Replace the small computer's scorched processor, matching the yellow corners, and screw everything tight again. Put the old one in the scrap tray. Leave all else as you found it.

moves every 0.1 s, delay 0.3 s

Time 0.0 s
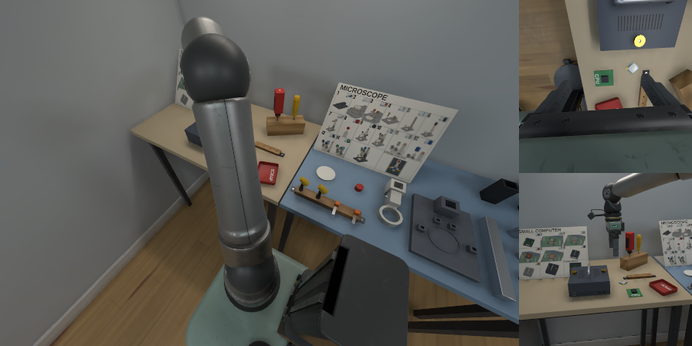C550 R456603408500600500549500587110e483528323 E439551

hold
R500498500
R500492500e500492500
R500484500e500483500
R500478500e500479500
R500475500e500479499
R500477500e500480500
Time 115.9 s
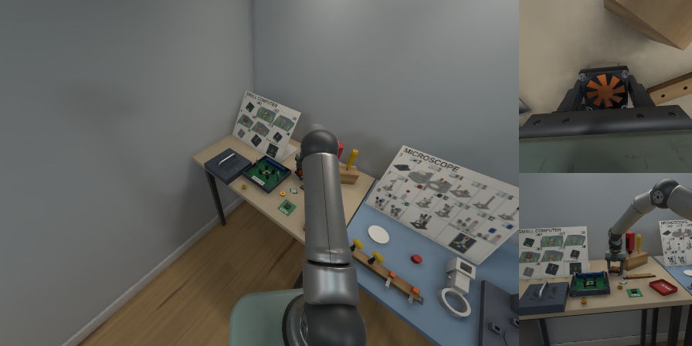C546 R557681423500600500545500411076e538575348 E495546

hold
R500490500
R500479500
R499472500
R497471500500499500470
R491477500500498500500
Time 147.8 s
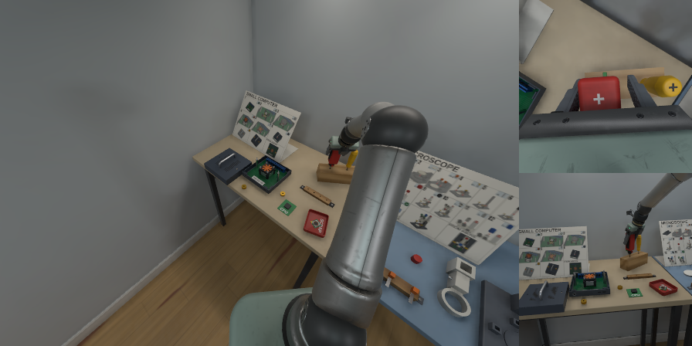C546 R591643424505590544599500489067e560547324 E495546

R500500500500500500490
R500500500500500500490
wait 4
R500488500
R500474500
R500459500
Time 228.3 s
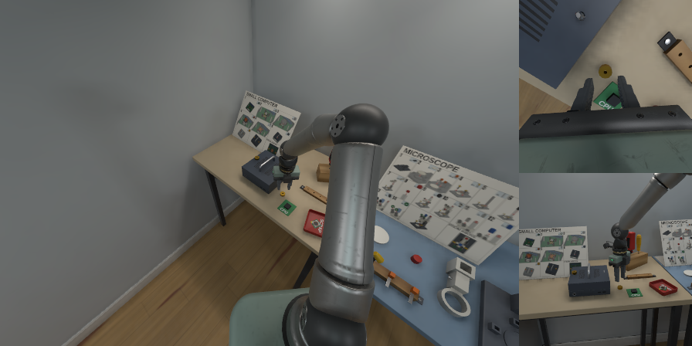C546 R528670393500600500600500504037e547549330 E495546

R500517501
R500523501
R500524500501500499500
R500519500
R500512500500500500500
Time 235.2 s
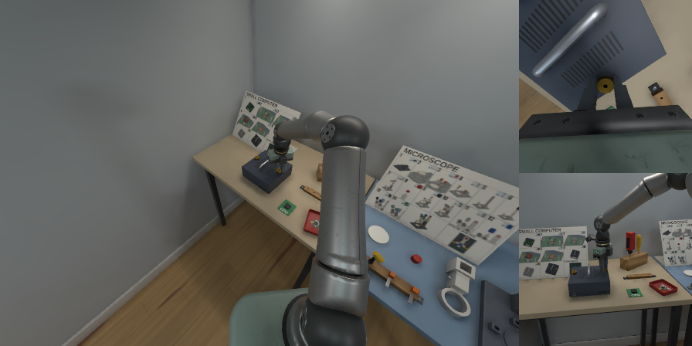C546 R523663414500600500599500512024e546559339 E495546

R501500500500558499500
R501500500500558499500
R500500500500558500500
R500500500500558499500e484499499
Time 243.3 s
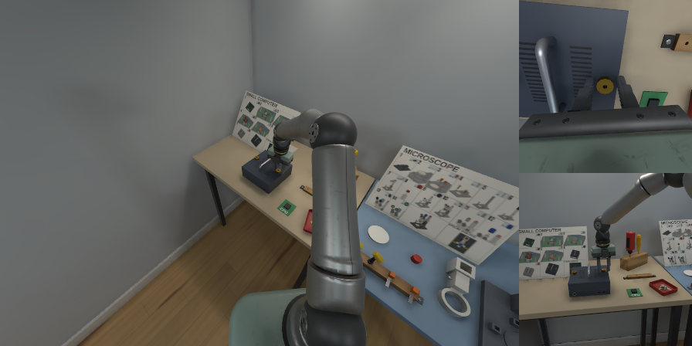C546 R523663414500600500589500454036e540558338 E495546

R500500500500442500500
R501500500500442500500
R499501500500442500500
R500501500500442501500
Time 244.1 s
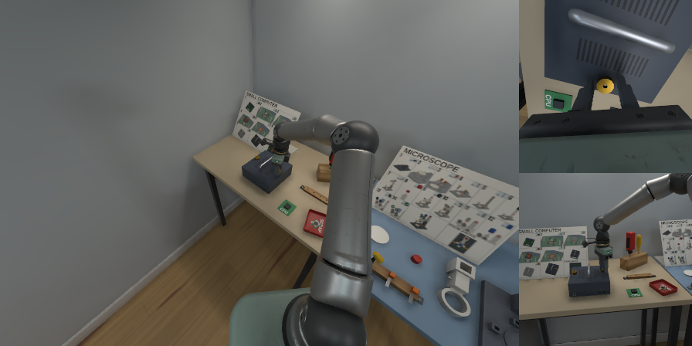C546 R524663414500600500526500597036e556564340 E495546

R500500500501442500500
R500500500500443500500e514513501
R500501500500452500500
R500501500500466501482
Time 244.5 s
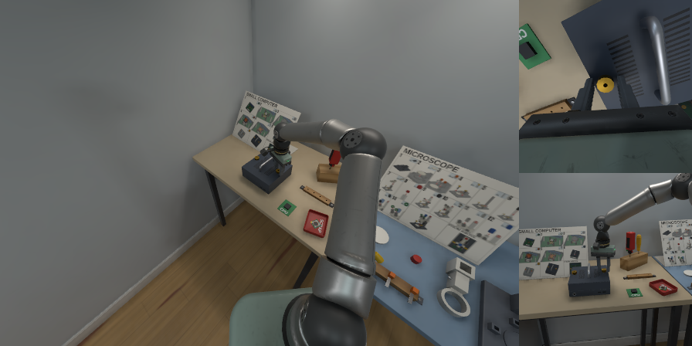C546 R523663414500600500441500581036e562569341 E495546

R499500500500494500500
R500500500500523500500
R500500500500543500500
R500500500500554500500e489490499
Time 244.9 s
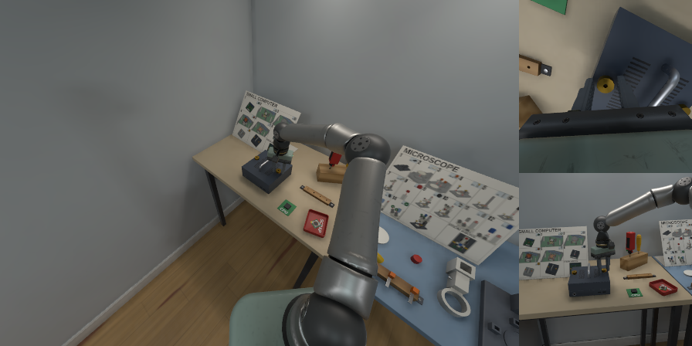C546 R523663414500600500403500523027e567573341 E495546

R500500500500558500500
R500500500500559500490
R500500500500558499500
R500500500499558499500e486491499
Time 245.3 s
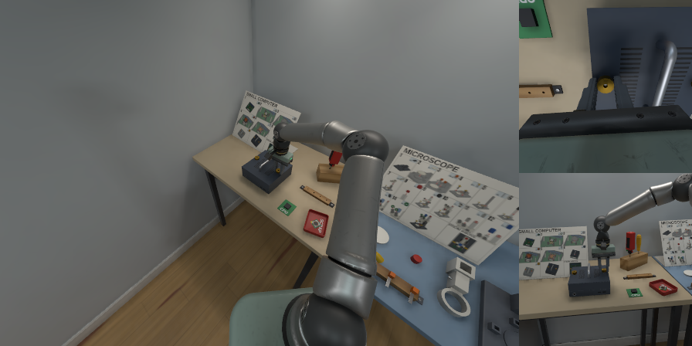C546 R523663414500600500430500571025e563570341 E495546

R500500500499558500500
R500500500499558500500
R500500500499558500500
R500500501499558500500
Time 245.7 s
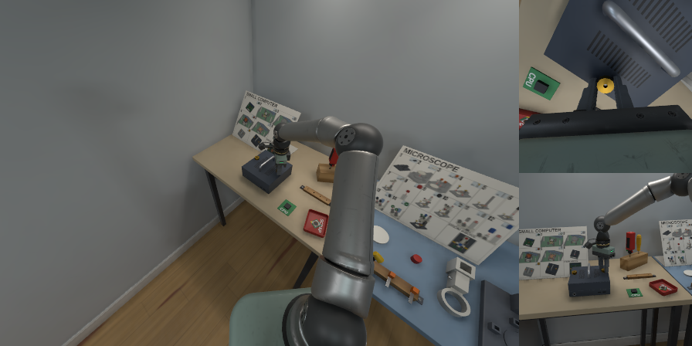C546 R523663414500600500511500599025e557565340 E495546

R500500501499558500500
R501500501500558500500e485495499
R501500501500558500500
R501500501500559500500
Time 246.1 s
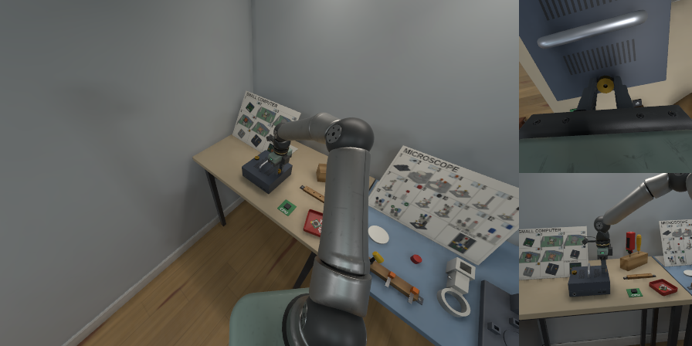C546 R523663414500600500578500563025e549561339 E495546

R501500501500559500500
R501500501500558499500
R501500501500558499500
R501500501500558500500e485498499
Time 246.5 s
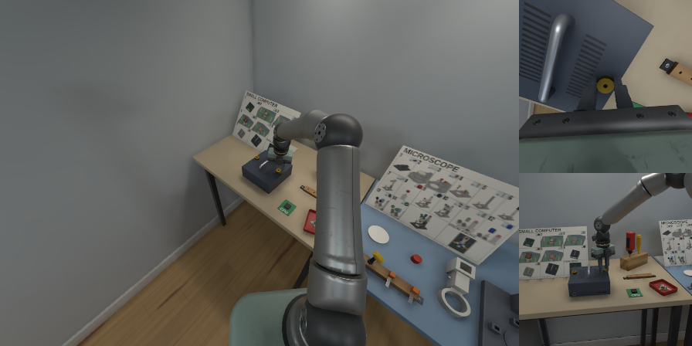C546 R523663414500600500595500468025e542558339 E495546

R501500501499558500500
R501500501499558500500
R501500501500558499500
R501500501500557499500
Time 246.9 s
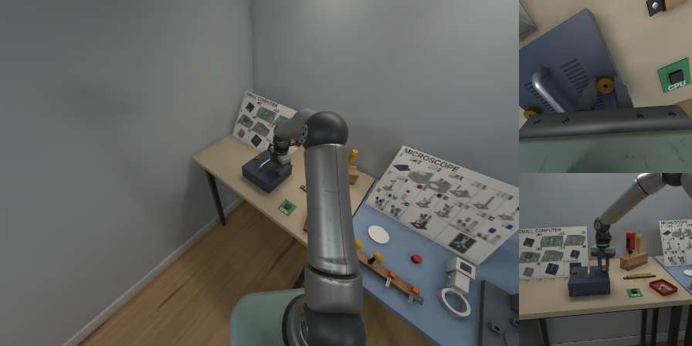C546 R523663414500600500534500406025e534557338 E495546

R501500501500548499500
R501499501500534500510
R501499501500506500500
R501500500499477499500e510500501
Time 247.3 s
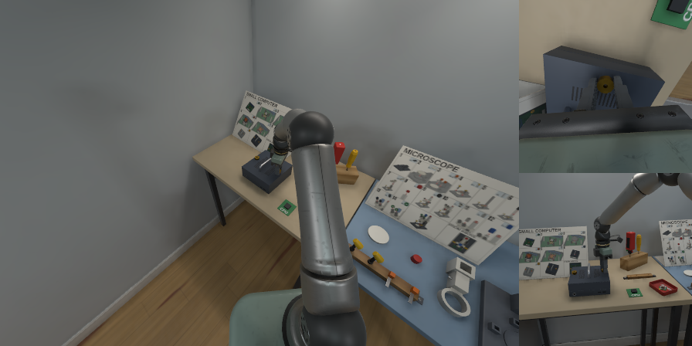C546 R523663414500600500449500414025e525556337 E495546

R500501499499457499500
R500501500500446500500
R500500500500442501500
R500500500500442500500
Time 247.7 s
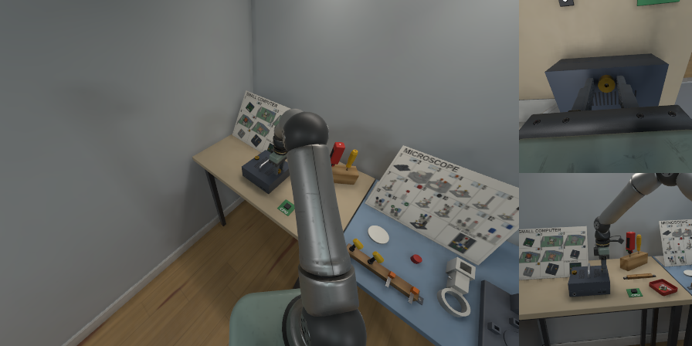C546 R523663414500600500433500425035e525557337 E495546

R500500500500442500500
R500500499500442500500
R500500500500442500500e521503502
R500501500500442500500
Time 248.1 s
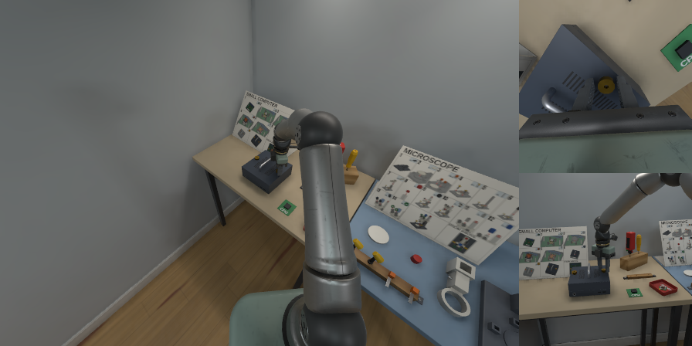C546 R523663414500600500519500402035e532557338 E495546

R500500500500442500500
R500500500500442500500
R500500500500442500500
R500501500500442501500
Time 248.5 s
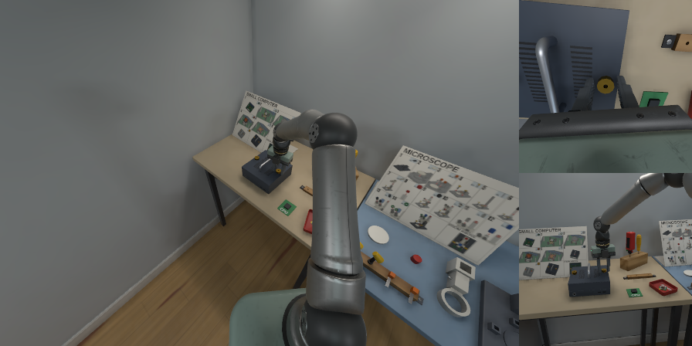C546 R524664414500600500589500454035e541558339 E495546

R500500500500442500500
R500500500500442500500e519510502
R500500500500442500500
R501500500500442500500
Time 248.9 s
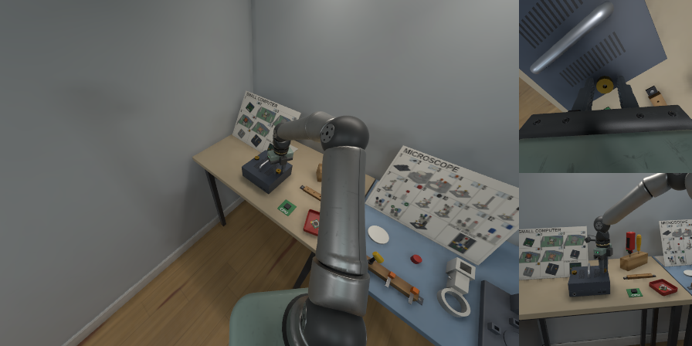C546 R523664414500600500592500540035e548560339 E495546

R499500499500442500500
R499500500500442500500
R501501500500442500500e517513502
R500500500500442500500
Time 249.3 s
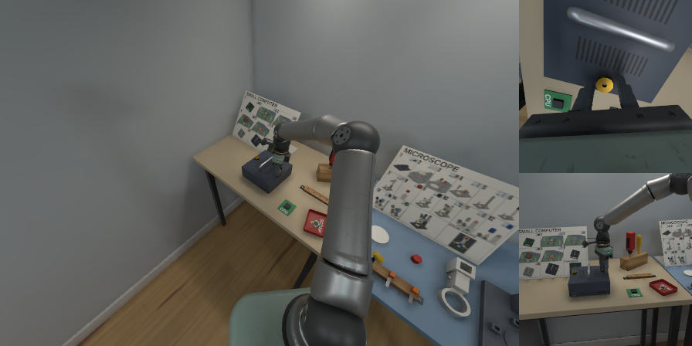C546 R524663414500600500526500597035e556564340 E495546

R500500500500442501500
R499500500500443501500
R500501500501452500500
R500500500501463500500
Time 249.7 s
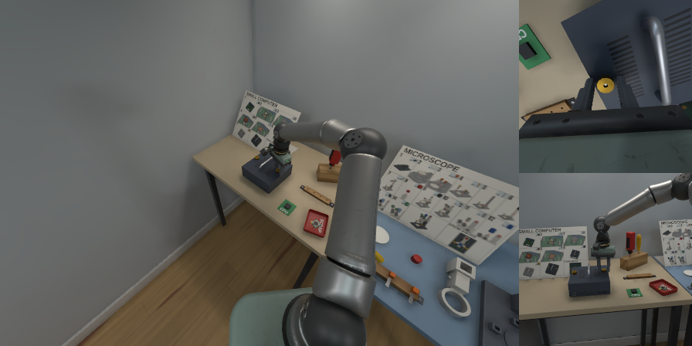C546 R523663414500600500441500581035e562569341 E495546

R500500500500479500500e507507501
hold
hold
hold
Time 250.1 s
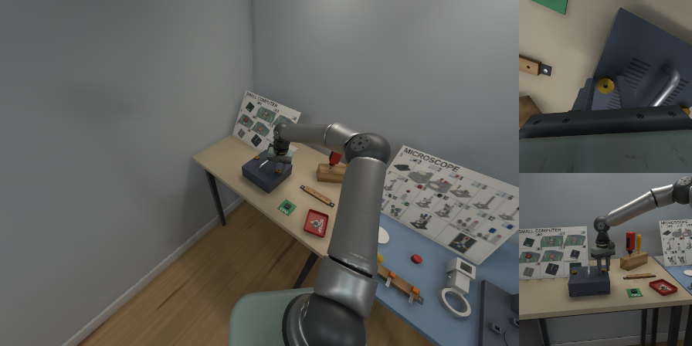C546 R523663414500600500404500527035e566573341 E495546

R500500500500515500482
R500500500500531500500
R499500500500544500500
R500500500500554500500
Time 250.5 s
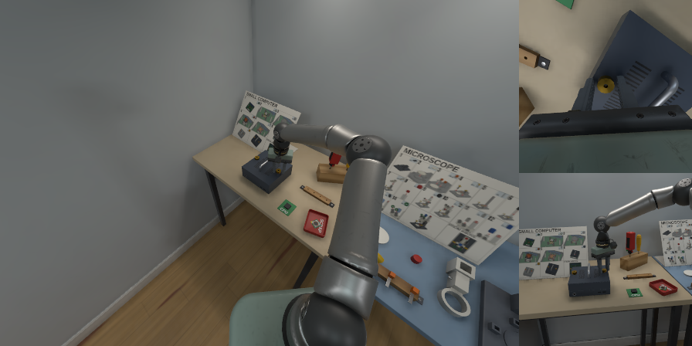C546 R524663414500600500401500515035e568574341 E495546

R500500500500558500500e488489498
R500500500500558500493
R500500500500558500504
R500500500499558500500
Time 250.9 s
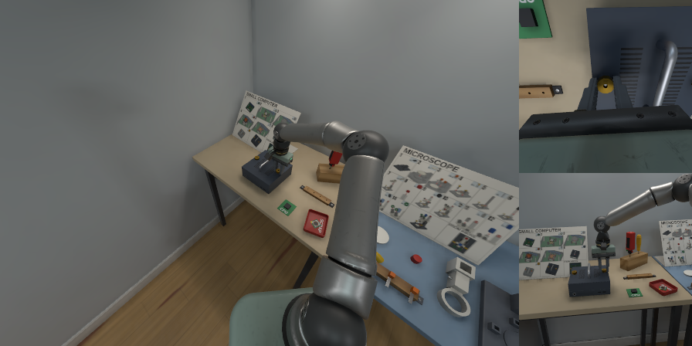C546 R523663414500600500422500563023e563570341 E495546

R500500500499559500500
R500500500499559500500e485492499
R500500500499558499500
R500500501499558500500
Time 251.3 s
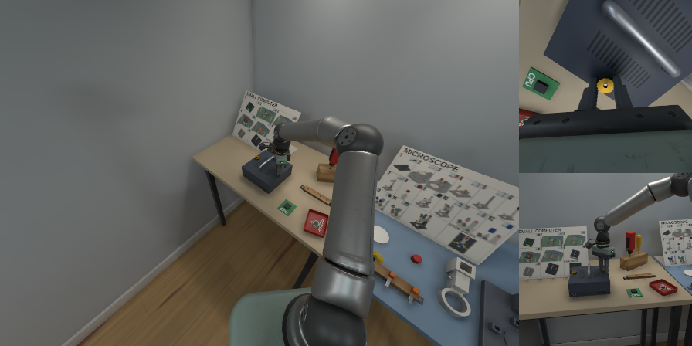C546 R523663414500600500500500600023e557565340 E495546

R500500501500558500500
R500500501500558500500e485494499
R500500501500558500500
R500499501500558500500
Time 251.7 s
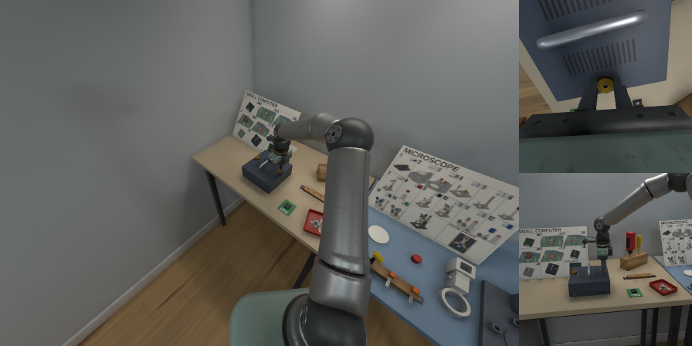C546 R523663414500600500585500553023e549561339 E495546

R500499501499558500500
R501499501499558500500
R501499501500558499500
R501499501500558499500e484498499
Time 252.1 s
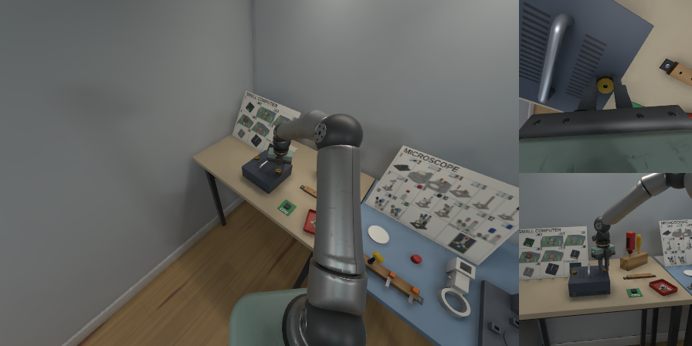C546 R523664414500600500595500468023e542558339 E495546

R501499501500558499500
R501499501500558499500
R501499501500558500500
R501499501500557500500
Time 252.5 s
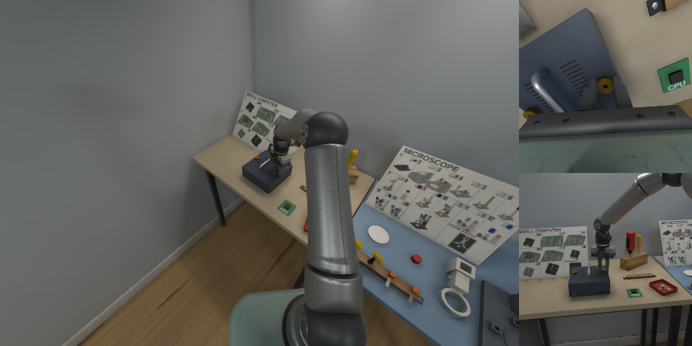C546 R523664414500600500534500406023e534557338 E495546

R501499501500548499500
R501499501499534499512
R501499501500506500500
R500500500500477500500
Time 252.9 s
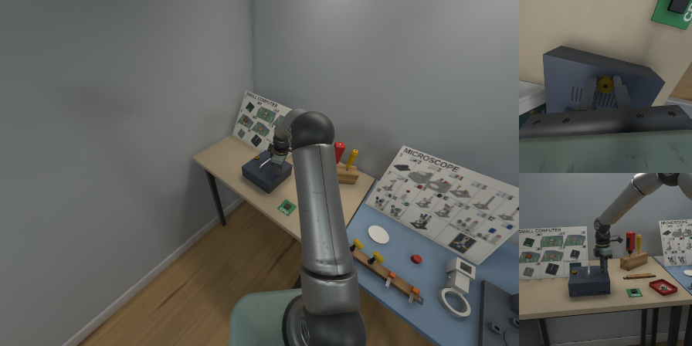C546 R523664414500600500449500414023e526556337 E495546

R500501499500457500500e516499501
R500501499500446500500
R501500500500442500500
R500500500500442500500
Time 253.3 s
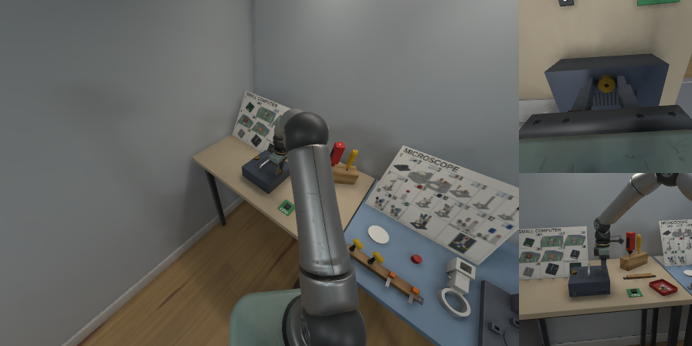C546 R523663414500600500439500421035e524557337 E495546

R500500500500442500500
R500500500500442500500e520502501
R499500500500442500500
R500500500500442500500
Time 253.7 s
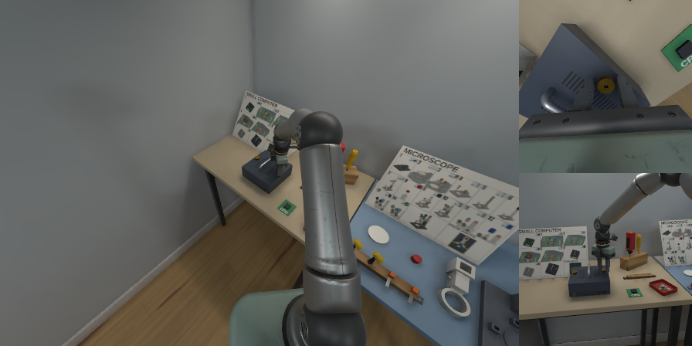C546 R524664414500600500520500402035e532557338 E495546

R500500500500442500500
R500500500500442500500
R500500500500442500500e521507502
R500500499500442500500
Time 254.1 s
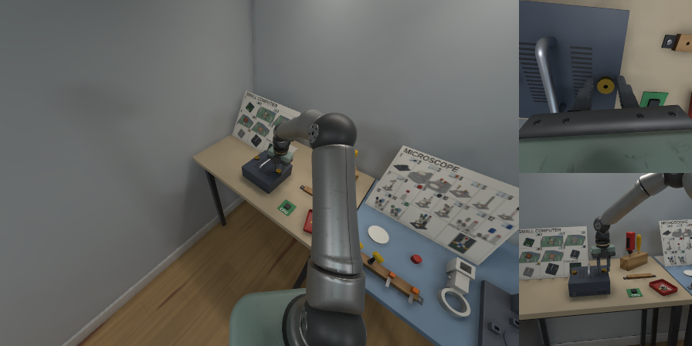C546 R523664414500600500589500454035e540558339 E495546

R501500500500442500500
R499501500500442500500
R500501500500442501500
R500500500500442501500
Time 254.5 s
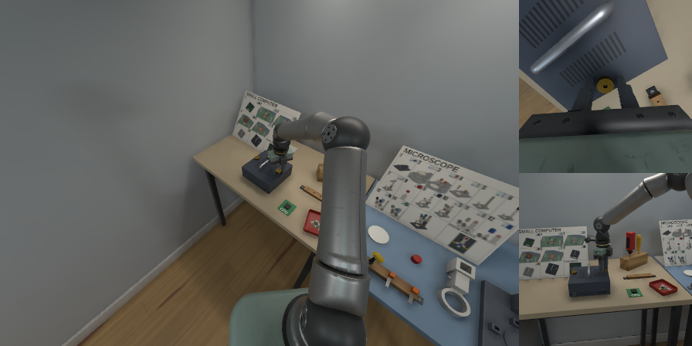C546 R523663414500600500592500540035e549561339 E495546

R500500500500442500500
R500500500500442500500e517512502
R500500500500442500500
R500500500501442500500
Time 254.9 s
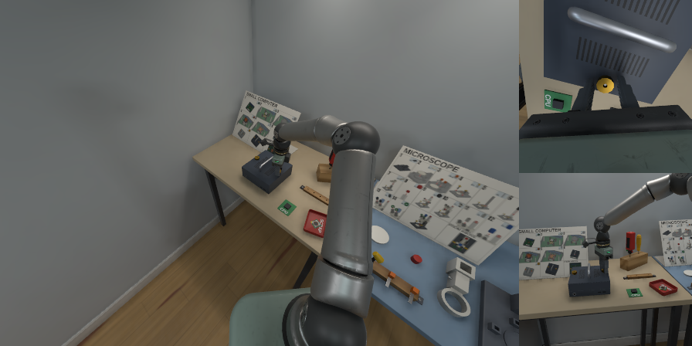C546 R523664414500600500526500597035e556564340 E495546

R499500500501442500500
R500500500500444500500
R501500500500452500500e513513502
R500500500500465500465
